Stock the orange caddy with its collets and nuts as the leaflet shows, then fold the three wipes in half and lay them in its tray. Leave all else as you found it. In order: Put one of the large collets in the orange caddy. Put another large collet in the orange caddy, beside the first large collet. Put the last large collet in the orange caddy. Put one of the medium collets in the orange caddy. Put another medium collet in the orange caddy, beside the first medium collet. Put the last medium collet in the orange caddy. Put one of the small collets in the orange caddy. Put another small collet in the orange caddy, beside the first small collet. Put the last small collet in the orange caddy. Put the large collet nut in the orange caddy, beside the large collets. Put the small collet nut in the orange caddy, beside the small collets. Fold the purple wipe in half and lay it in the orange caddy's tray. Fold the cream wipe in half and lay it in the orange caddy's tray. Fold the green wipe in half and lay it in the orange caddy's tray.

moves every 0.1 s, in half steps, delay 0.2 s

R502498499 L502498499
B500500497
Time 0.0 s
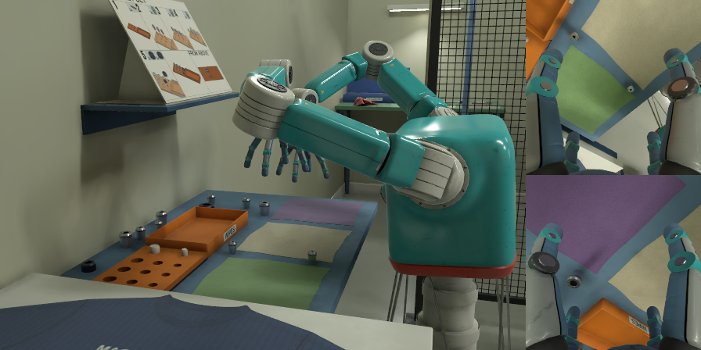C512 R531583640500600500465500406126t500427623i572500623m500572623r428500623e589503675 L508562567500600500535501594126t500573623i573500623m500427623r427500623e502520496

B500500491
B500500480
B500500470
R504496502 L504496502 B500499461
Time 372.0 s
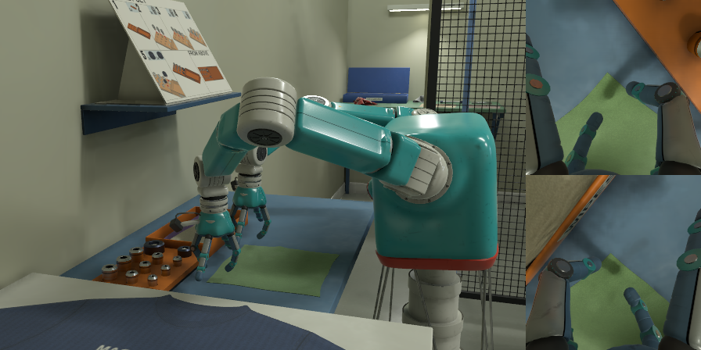C512 R493610581499600500595501470040t500473623i595500610m500527623r409500613e537541636 L474611530501600500404501529041t500528623i595500610m500473623r406500610e503521475

R501512497 L499508498e497500507
R501508497 L500506500
L502502499
R503500498
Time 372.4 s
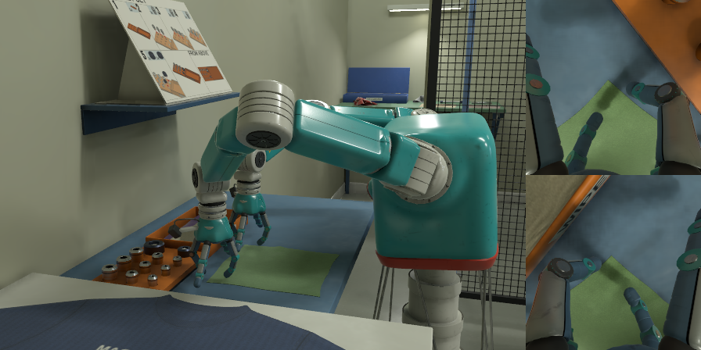C512 R493613580500600500596500471040t500473623i595500610m500527623r409500613e537543635 L474614530501600500404501529041t500528623i595500610m500473623r406500610e503522476

L502498499
hold
R500496500
hold
R502498499 L502498499
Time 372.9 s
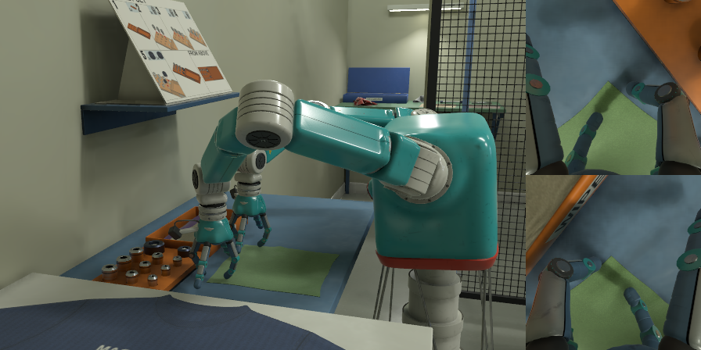C512 R493614580500600500596500471040t500473623i595500610m500527623r409500613e537543635 L474614530501600500404501529041t500528623i595500610m500473623r406500610e502522476

R502500499 L506500498
R502502499 L506502498
R502502499 L503502498
R503502501 L502502499
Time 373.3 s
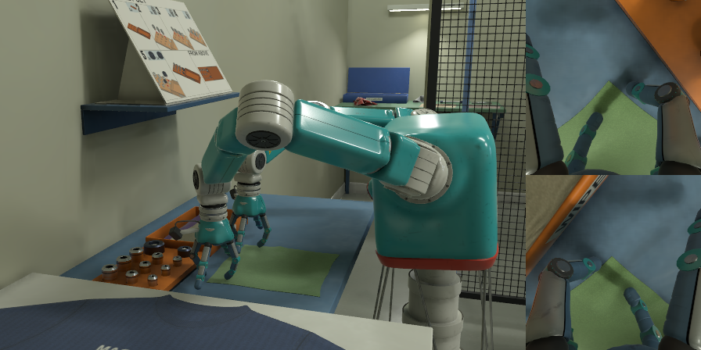C512 R493614580500600500596500471040t500473623i595500610m500527623r409500613e537544635 L474615529501600500404501529041t500528623i595500610m500473623r406500610e503522476

R501502502
R500502500 L503500501
R502504499 L503502501
hold
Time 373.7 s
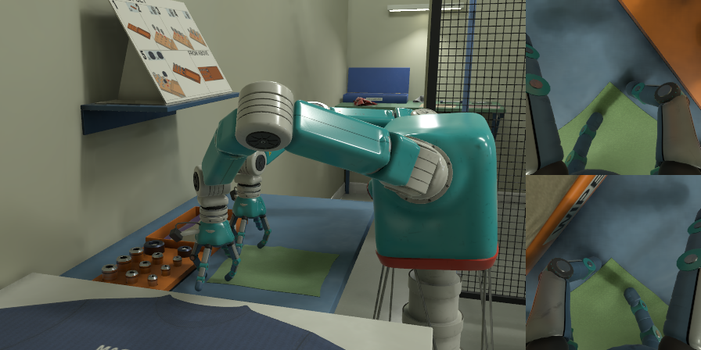C512 R493615580500600500596500471041t500473623i595500610m500527623r409500613e537544635 L475615529501600500404501529041t500528623i595500610m500473623r406500610e502522476

R500502500
Rm500501501
Lm500498500
R502502499t500503499i501500499m500499500r495500496 Lt500498499m500502499r498500498
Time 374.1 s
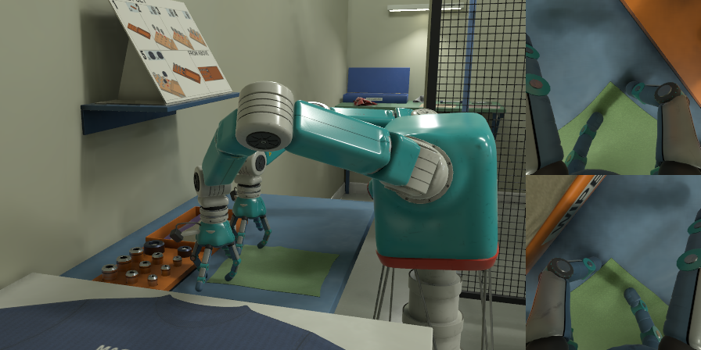C512 R493615580500600500596500471040t500473623i595500610m500527622r409500613e537544635 L475616529501600500404501529040t500528623i595500610m500474623r406500610e502522476

R504502500500500500500t500507498i500500499m500493498r496500497 L502500499t500494498i500500499m500508498r500500499
Rt500501500i501500499m500501501r496500496 L504500500t500490497i497500502m500513496r503500502
R504500500t500504499i501500499m500495499r498500498 L504500500t500488496i495500504m500518493r504500504
R504500500t500508497i499500500m500488496r502500502 L504498500t500492497i495500504m500513495r505500504
R504502500t500513495i497500503m500482493r505500504 L506498498t500505503i507500494m500494504r493500494
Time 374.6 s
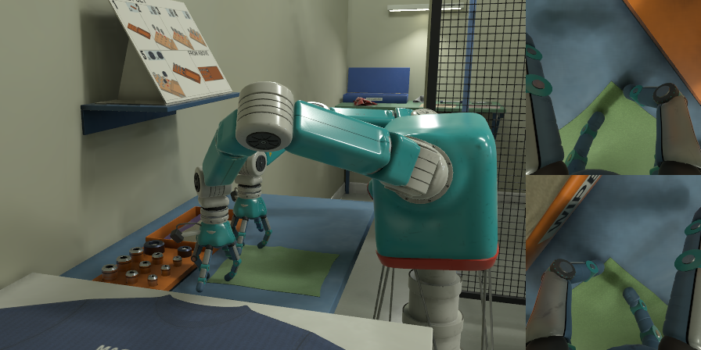C512 R493616580501600500596499471034t500478622i593500611m500525622r406500610e537544635 L475616529501600500404501529030t500522621i592500612m500479621r408500612e502523476

R504500500i495500504 L505498497t500503503i507500494m500495504r494500495
R505498497t500507497i496500503m500490496r505500504 L505500497t500504503i508500493m500491505r493500494
R505498497t500502500i495500503m500497500r505500504 Lt500502502i504500496m500500501r497500497
R505500497t500492505i508500493m500511507r494500495 L505502497t500496499i502500499m500509497r500500499
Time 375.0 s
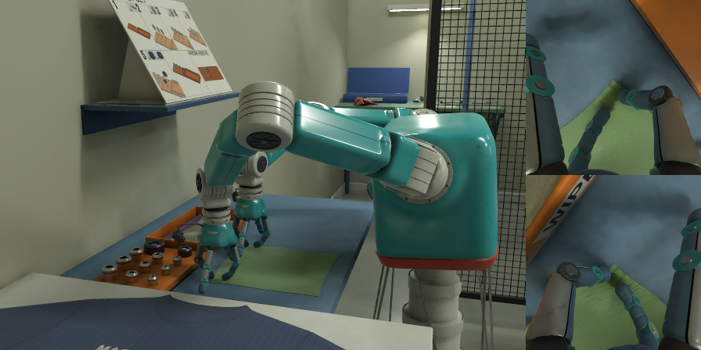C512 R494616580500600500596500471009t500488618i590500614m500510617r409500613e537544635 L476616529501600500404501529019t500517621i592500613m500484621r407500612e503522475

R504500500t500495504i507500494m500506505r495500496 L508502497t500491496i498500501m500516493r504500503
R504500500t500495504i509500493m500507505r493500494 L508502497t500490495i496500503m500515492r505500504
R504502500t500502501i502500499m500496500r499500499 L505500497t500492496i495500504r504500503
R502498499t500507498i495500504m500489495r503500502 L500498500t500506505i505500495m500489507r492500493
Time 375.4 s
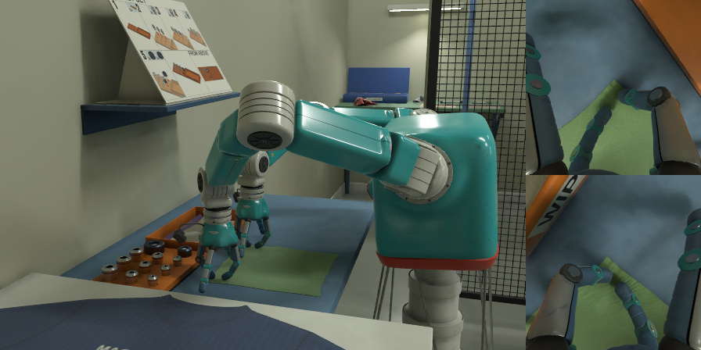C512 R495616579500600500596500471010t500488620i593500611m500512620r407500611e537544635 L477616529500600500404500529005t500512619i591500613m500494617r410500614e503522475

Rt500509496i495500504m500487493r505500504 Lt500507505i506500495m500491507r491500493
Ri495500504r505500504 Lt500501501i503500497m500500502r493500495
Ri495500504m500494497r505500504 Lt500494497i499500501m500513493r500500499
Rt500504498i494500504m500495498r506500504 Lt500492496i496500503m500514492r505500504
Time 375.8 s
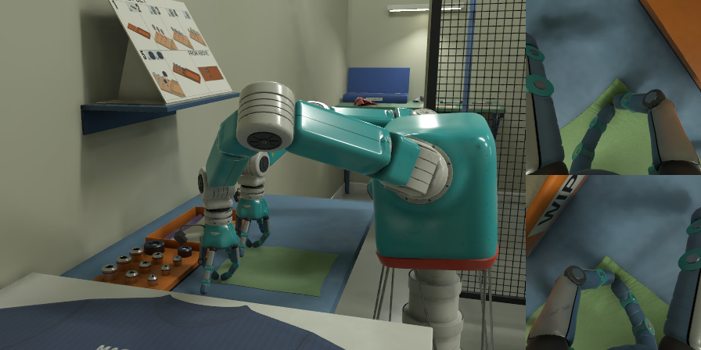C512 R495616579500600500596500471000t500494619i591500613m500504617r408500612e537544635 L477616529501600500404501529004t500510619i592500612m500492620r409500613e503522475

Rt500491505i498500501m500511507r501500501 Lt500505504i499500501m500490505r502500502
Rt500493504i506500495m500510506r491500493 L505498497t500506505i504500496m500488507r493500494
R504500500t500493504i509500493r491500493 L508500495i506500495m500490505
R506502498t500498503i509500493m500503502r493500494 L508502495t500504503i505500496m500497502
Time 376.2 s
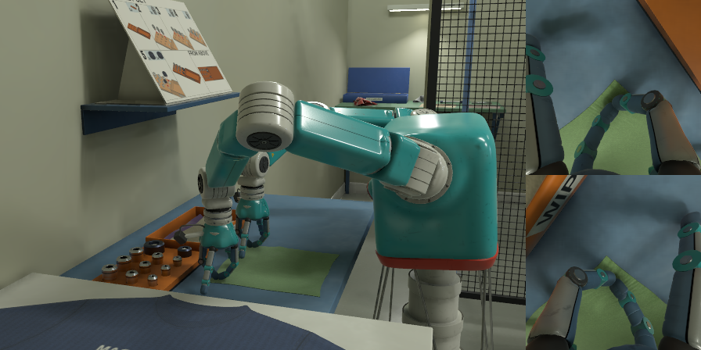C512 R495616579500600500596500471000t500493619i586500617m500505618r413500616e537544635 L477617529501600500404501529000t500508619i589500614m500497618r411500615e503522475

R506504498t500503500i503500498m500497499r498500498 L508504495t500498499i503500497m500505498r498500498
R506504498t500507497i496500503m500491495r502500502 L508504495t500493496i499500501m500512494r502500502
R508504497t500511494i495500504m500485491r505500504 L508504495t500489494i495500504m500516490r505500504
Ri495500504r505500504 Li495500504m500512492r506500505
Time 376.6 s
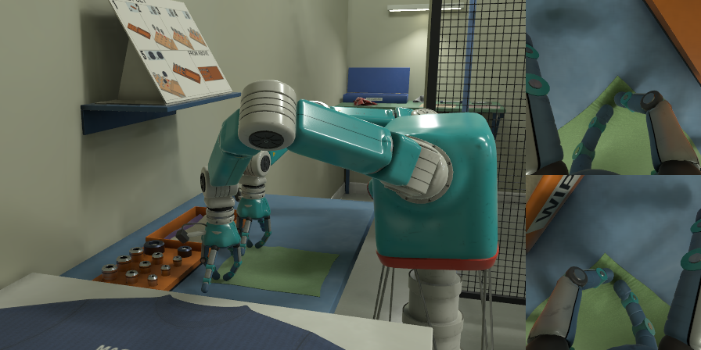C512 R496616579500600500596500471005t500491622i595500609m500509621r405500609e537544635 L478616528500600500404500529006t500511622i594500610m500492621r405500610e503522474

R508500497i495500504r505500504 L507500496t500492496i495500504m500509494r506500504
R502496499500500500500t500494503i506500495m500504505r495500496 L502498499500500500500t500501503i505500495m500496505r494500495
hold
R500498500m500502504 L500498500t500506503m500498504
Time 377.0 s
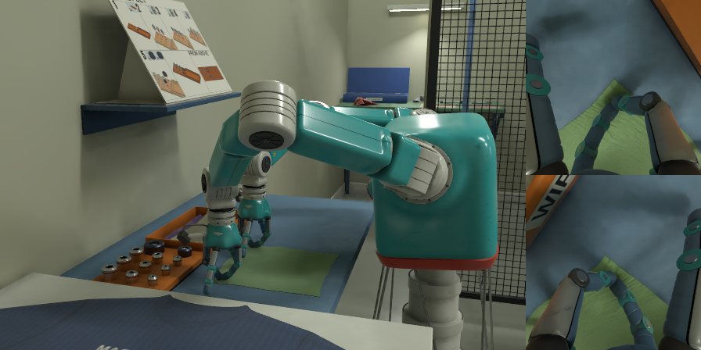C512 R496616579500600500596500471000t500495620i589500614m500503618r410500613e537544636 L479616528500600500404500529000t500507620i590500614m500498618r412500615e503522474

Rm500499502 Lm500501502
Rm500498502 Li502500499m500503503
Rm500496503 Lm500504503
R500502500m500496503 L500502500t500499500m500505501
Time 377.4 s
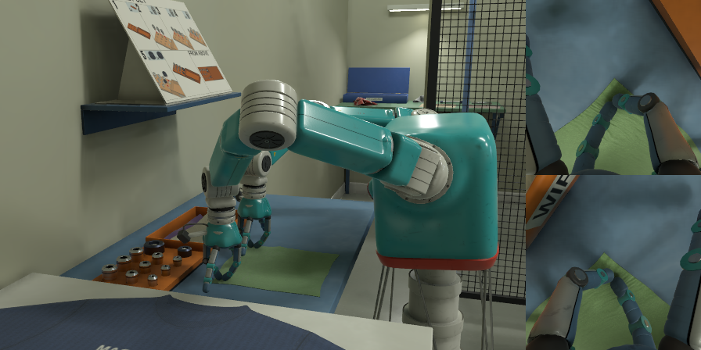C512 R496615579500600500596500471000t500491622i596500609m500504622r404500609e537543636 L479616528500600500404500529000t500510622i595500609m500497622r404500609e504522474

R502504499t500502500m500494500 L501504497t500492497i497500502m500508493r501500501
R500506500t500508497i498500502m500491492r501500501 L499504498t500486493i495500504m500514486r504500503
R500504500t500513493i495500504m500484486r504500504 Lt500485492i495500504m500517484r507500505
R498502501t500514491i495500504m500481485r507500505 Li495500504m500518486r505500504
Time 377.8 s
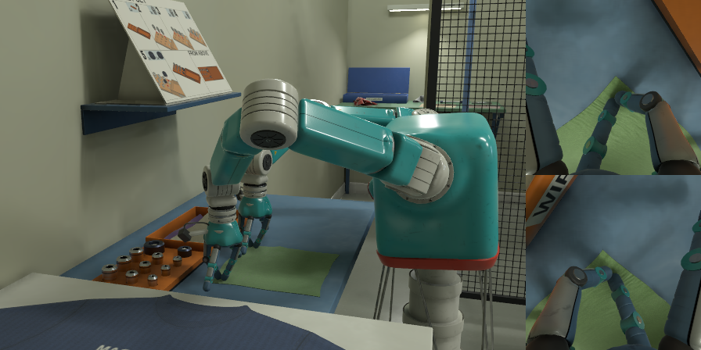C512 R497615578500600500596500471000t500489623i596500609m500499625r404500609e537543636 L479615528500600500404500529000t500510623i595500610m500501624r404500609e504522473

Rt500513493i495500504m500480487r506500505 Lt500489493i495500504m500518487r505500504
Rt500512493i495500504r505500504 Li495500504r506500504
Ri495500504m500480487r506500504 Li494500504
Ri494500504m500480486 Li494500504r506500504
